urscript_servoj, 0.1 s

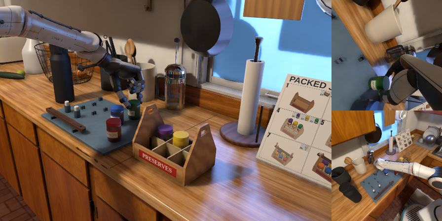R joints -34 39 72 -59 49 14, 765 323 86, 20 -44 -87, 91 41 0, 27, tips 22 32 176, 22 99 178, 9 62 104, -14 57 93, -30 56 84. Torso joints 503. Base. Camera 392 -695 495, 42 82 -38, 89 -45 2
servoj([-0.5927, 0.6766, 1.2530, -1.0255, 0.8610, 0.2477])
rq_move(204)
set_thumb([0.022, 0.032, 0.176])
set_index([0.022, 0.099, 0.178])
set_middle([0.009, 0.062, 0.104])
set_ring([-0.014, 0.057, 0.093])
set_little([-0.030, 0.056, 0.084])
set_torso([0.503])
set_base([0.000, 0.000, 0.0000])

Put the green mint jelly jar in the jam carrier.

servoj([-0.5913, 0.6631, 1.2405, -1.0110, 0.8813, 0.2135])
rq_move(235)
set_thumb([0.025, 0.067, 0.166])
set_index([0.026, 0.065, 0.167])
set_middle([0.009, 0.061, 0.100])
set_ring([-0.014, 0.057, 0.089])
set_little([-0.029, 0.056, 0.081])
